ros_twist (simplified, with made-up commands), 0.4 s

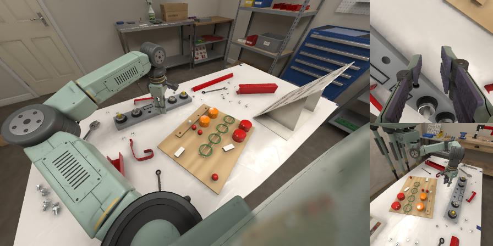R 688 -167 100, 0 0 -100, -79 61 0, 28. Base. Head -29 48. Camera 225 -38 504, 59 -32 -74, -48 -88 0

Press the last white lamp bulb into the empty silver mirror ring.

twist: {linear: {x: -0.084, y: -0.097, z: 0.000}, angular: {x: 0.01, y: -0.02, z: -0.68}}
gripper: {position: 0.028}
cmd_vel: {linear: {x: 0.000, y: 0.000}, angular: {z: 0.000}}
head: {pan: 0.00, tilt: 0.00}
